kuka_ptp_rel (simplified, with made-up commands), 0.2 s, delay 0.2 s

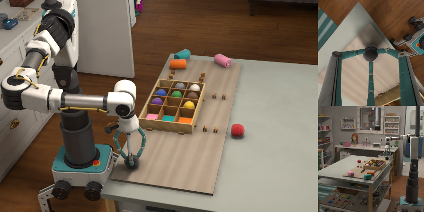R joints 119 95 -123 99 -93 83 86, 390 -526 58, 0 0 -100, -16 99 0, 44, tips 0 -28 200, 25 14 200, -25 15 200. Torso joints 325. Base. Camera 668 -1788 1158, -11 82 -56, 99 10 -4

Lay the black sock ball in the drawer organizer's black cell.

GRIP(24.9)
SET_thumb({thumb_x 0.0, thumb_y 6.8, thumb_z -1.8})
SET_index({index_x -8.9, index_y -4.7, index_z -3.1})
SET_middle({middle_x 8.4, middle_y -4.8, middle_z -2.2})
